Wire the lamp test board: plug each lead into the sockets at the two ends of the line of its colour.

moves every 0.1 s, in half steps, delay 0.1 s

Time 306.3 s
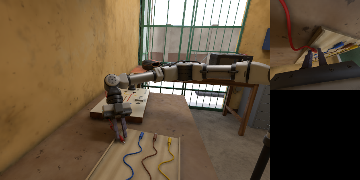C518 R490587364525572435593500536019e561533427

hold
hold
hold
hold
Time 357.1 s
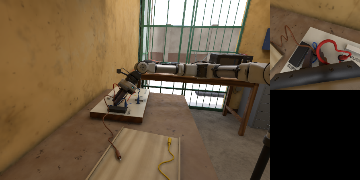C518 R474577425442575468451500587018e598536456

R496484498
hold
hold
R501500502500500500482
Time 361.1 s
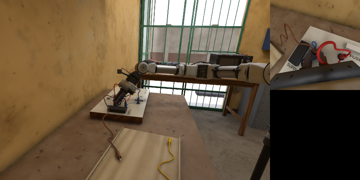C518 R475578425442575468451500587018e599538456

R500502500500500500482
hold
hold
hold
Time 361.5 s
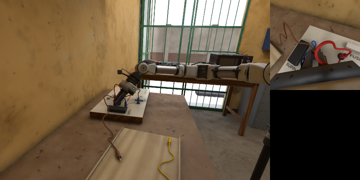C518 R475579426442575468451500587016e599538456

R500500500
hold
R500498500
R500492500
R500482500e500486503
R500472500e501478504
R500466500
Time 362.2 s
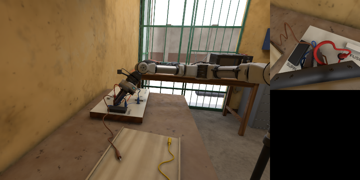C518 R475578426443575468451500587011e599537456

R502472499
R500476500
R500484500
hold
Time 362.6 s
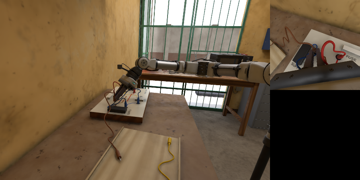C518 R475572425442575468451500587011e599534456

hold
hold
hold
R502486493501500502500
R501474486503500503500
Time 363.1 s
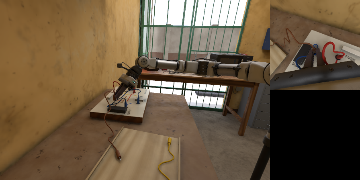C518 R475571425442575468451500587011e599533456

R501468489
R501470494
R499480498
hold
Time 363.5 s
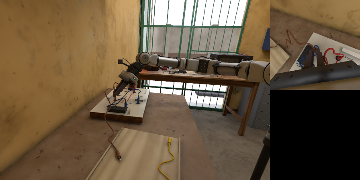C518 R476565423441575469451498587011e599531457

R500500500
hold
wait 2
R498500517
R497502534e503502500
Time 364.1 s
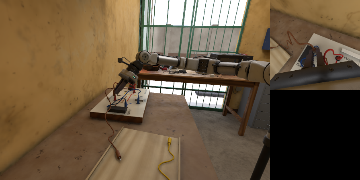C518 R476564423441575469451498587011e599530457

R496508539e503506500
R496518537e503508500
R498530523e503512500
R499536508
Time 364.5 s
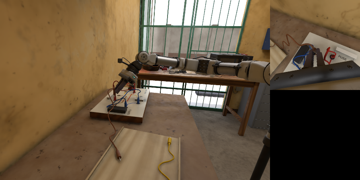C518 R475566431441575469451498587011e599532457

R500540500
R500538500
R501526494
R501514486
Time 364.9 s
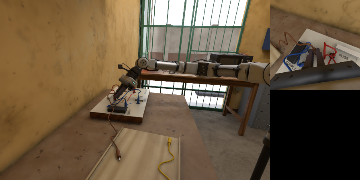C518 R475574432441575469451498587011e599536456

R504506479
R502502477
R502500480
R502500483
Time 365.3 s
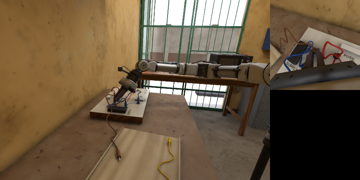C518 R475576428441575469451498587011e599537456

R501500489
hold
hold
hold
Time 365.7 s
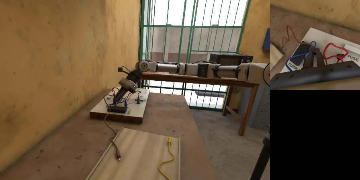C518 R475576425441575469451498587011e599537456

hold
R501500502498500501500
R501502502
R500508500
R500514500e503500500
R500522500
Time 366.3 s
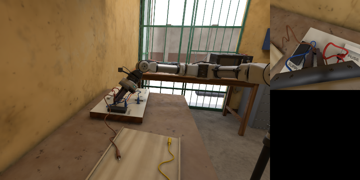C518 R476576426441574468451499587011e600538456

R501528502
R501534502
R501536502
R501530502
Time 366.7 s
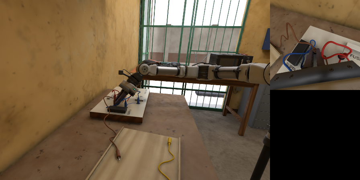C518 R476580425440573468451498587011e600540456

hold
R501524502
R501518502
R501512502
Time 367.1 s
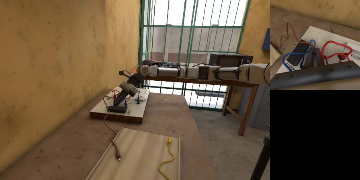C518 R475580425439572467451498587011e601541456

R501508502
R501506502
hold
hold
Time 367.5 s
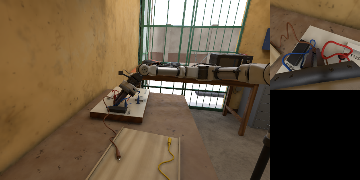C518 R475580425440573468451498587011e600540456

R501502502
R501496502
hold
hold
R501496502501500502511
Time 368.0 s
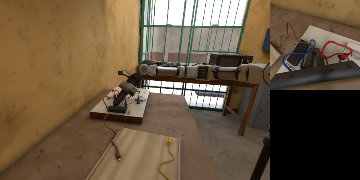C518 R475580425441574468451499587011e600539456

hold
hold
hold
hold
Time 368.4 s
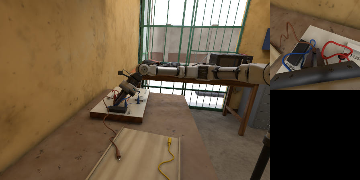C518 R475579425440574468451498587016e600539456

hold
R507494502e507490505
R520478509
R529460513497504497500
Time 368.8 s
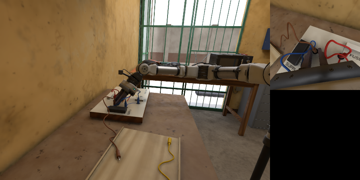C518 R476579426440574469451498587022e601538456

R533446509495508491500
R528442500493514482500
R517448489490520475500e484442500
R508456475487524472500e475440495
